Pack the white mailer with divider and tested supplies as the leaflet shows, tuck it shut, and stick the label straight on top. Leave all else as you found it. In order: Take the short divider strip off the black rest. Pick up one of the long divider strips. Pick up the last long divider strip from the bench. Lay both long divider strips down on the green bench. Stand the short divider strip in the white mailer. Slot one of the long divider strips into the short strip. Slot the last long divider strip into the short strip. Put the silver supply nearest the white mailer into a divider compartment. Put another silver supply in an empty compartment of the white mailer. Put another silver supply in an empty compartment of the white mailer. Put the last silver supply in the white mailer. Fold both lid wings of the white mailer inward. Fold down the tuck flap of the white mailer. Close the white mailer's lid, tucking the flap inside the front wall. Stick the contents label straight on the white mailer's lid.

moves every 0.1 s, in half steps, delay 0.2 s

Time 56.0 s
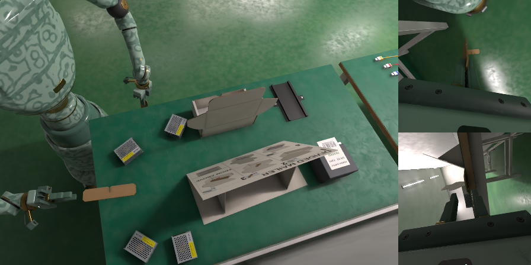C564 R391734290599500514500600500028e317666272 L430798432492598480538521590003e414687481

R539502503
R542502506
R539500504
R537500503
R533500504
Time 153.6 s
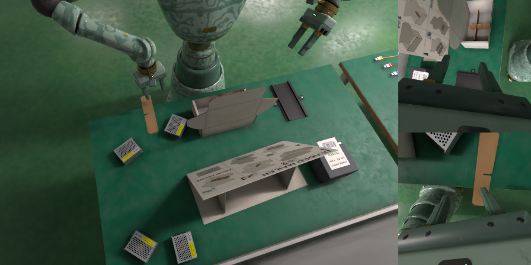C564 R456716393508599488412501452062e391627411 L585664404454575452477543588058e641637495

R471508507501518502500
hold
hold
R500508500
R499520503500500500500
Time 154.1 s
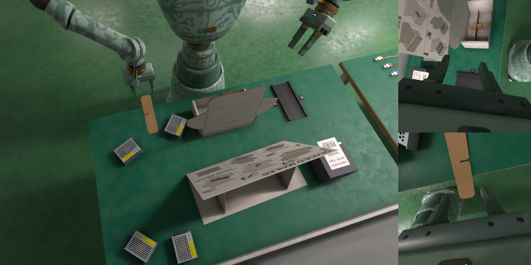C564 R446720396504599487404500471062e384630421 L585664404454575452477543588058e641637495

R499536504500502500500
R499548504500504500500
R499552504
R499548504499502498500
R501540504499502498500
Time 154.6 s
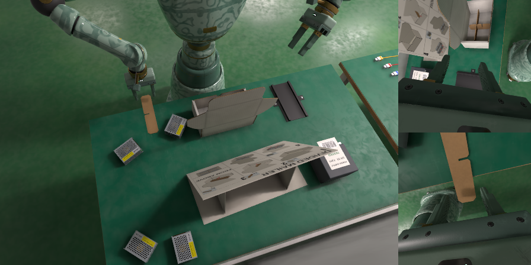C564 R445729396503599487404500473062e386633418 L585664404454575452477543588058e641637495

R501530502
R500518500
R500510500
hold
hold
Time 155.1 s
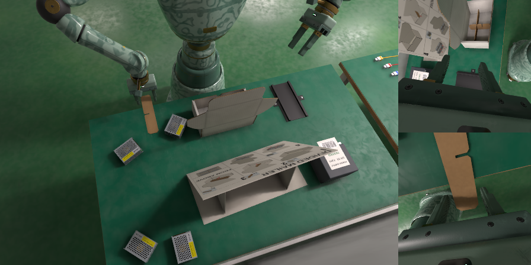C564 R445737396504599487404500474062e389637415 L585664404454575452477543588058e641637495

R501500502500500500477
hold
R498498501
hold
hold
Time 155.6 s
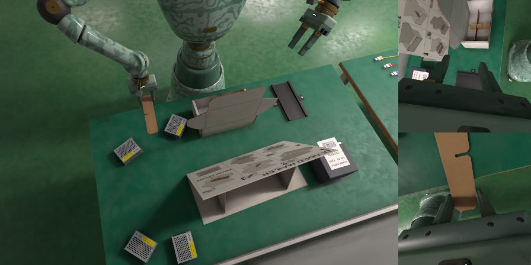C564 R446738397504599487404500474044e389638415 L585664404454575452477543588058e641637495

R500500500500500500494
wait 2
R500488500
R501474497
R503456491
R502444487e490472507
R502450487
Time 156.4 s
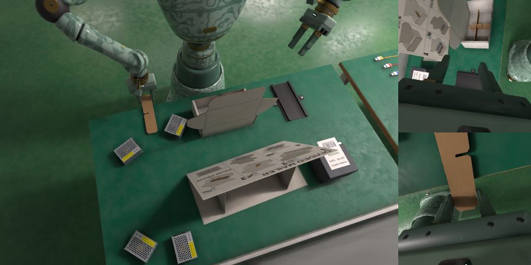C564 R445735396504599487404500474044e388636416 L585664404454575452477543588058e641637495

R503466489
R502484493
hold
hold
hold
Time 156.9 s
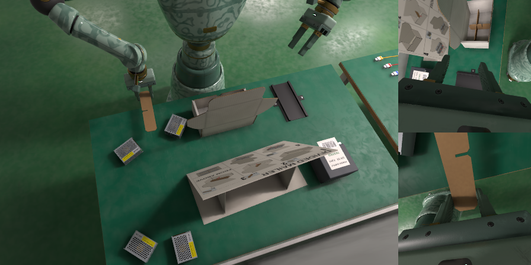C564 R446724393504599487404500474044e386632418 L585664404454575452477543588058e641637495

R518492503501494496500 L487504498495506497500
R539482504503486489500 L468508493490512495492
R567470506506476479500 L443516486483520493500
R591458509509466470500 L421524481477528488487
R606450511512460465500 L407530479473532488500
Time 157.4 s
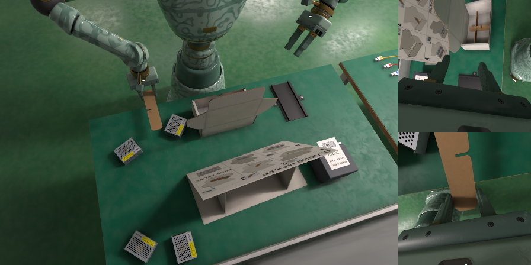C564 R452722394511599489406506467044e387631417 L581665403453573451484548586050e641638493

R615446512511458463500e531492465 L405530478470534486494
R617446513511458463500e539492458 L405530478470536486500
R613446513511458463500e544498459 L405530478470534486494
R609446514511460463500e548502460 L403530478470534486500
R601448514510462465500e547512464 L402530481470534486492
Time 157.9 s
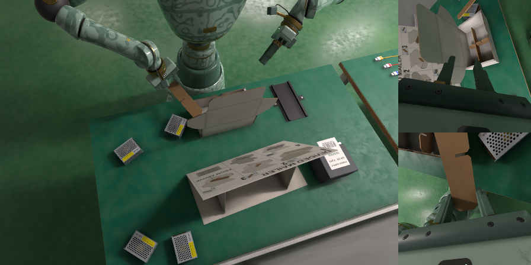C564 R481709396542590508431538438044e394630409 L556674397446567449517568572032e635649478

R576460509508470472500e540514473 L406528481470534486500
R550474507507482481500 L414526481473532488500
R525486505503492491500 L436520484480524490500
L460514492487514493500
L480506498493506498500
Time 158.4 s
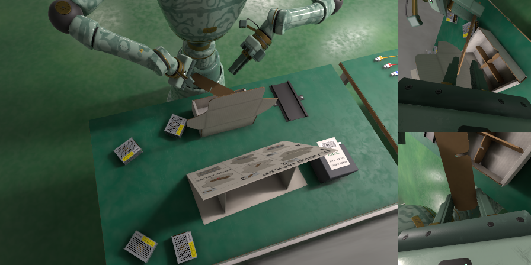C564 R502699398558577528461556427044e405632400 L531682392438561450544579543024e623659462

hold
hold
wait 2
L497506497
L493516492
L486526483
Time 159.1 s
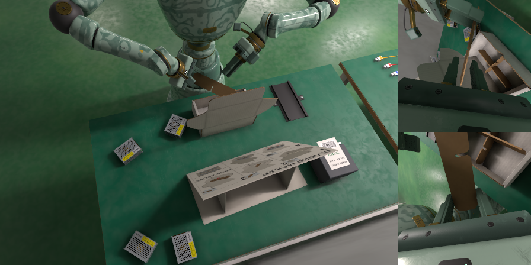C564 R502698398558577528461556427044e405632400 L527683391437560450547580537024e620661459

L481530479
L481528479
L482522483
L486514490500500500500
L492508494
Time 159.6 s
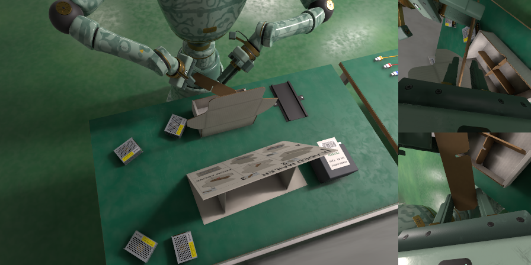C564 R502698398558577528461556427044e405632400 L523690386437560451547580537024e615664456

hold
L498500501
L498498501500500500494
hold
L501498502500500500494
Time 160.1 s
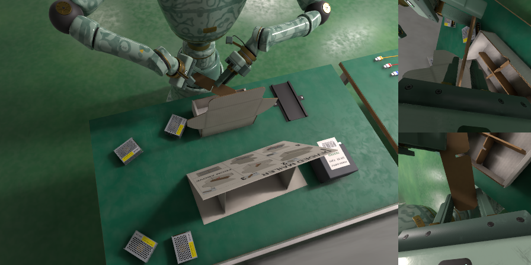C564 R502698398558577528461556427044e405632400 L521692385437560451547580537024e613666455

L501500502500500500494
L500500500500500500495
L500500500500500500496
L500498500500500500497
hold
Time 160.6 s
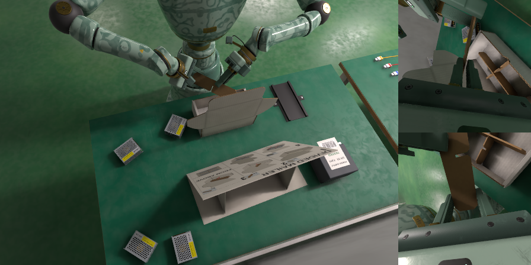C564 R502698398558577528461556427044e405632400 L521692385437560451547580537006e613665455

L501498502500500500497
hold
hold
L501500502500500500504
hold
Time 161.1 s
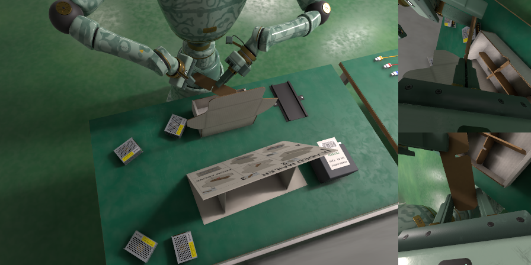C564 R502698398558576528461556427043e405632400 L521692385437560451547580537002e613665455

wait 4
R500500500500500500514
hold
hold
hold
R496494499
R490486495
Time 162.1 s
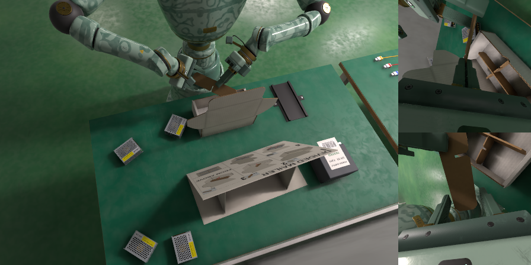C564 R502698398558576528462556427057e405632400 L521692385437560451547580538002e613666455

R481474491497500499500
R470460486497502499500
R470456484496506493500 L498498501
R478462484492512482500
R487472485487520473500
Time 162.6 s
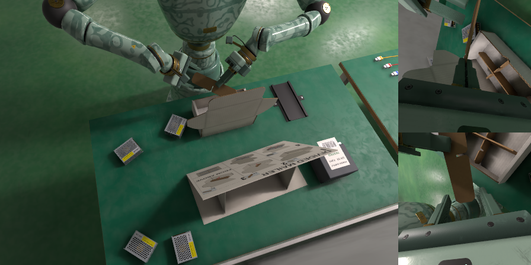C564 R497692395559576526461555426057e401630403 L521692385437560451547580537002e613666455

R496480489485526467500
R500486492485524467500
R501490496488516474500
R501494496491510486500
hold
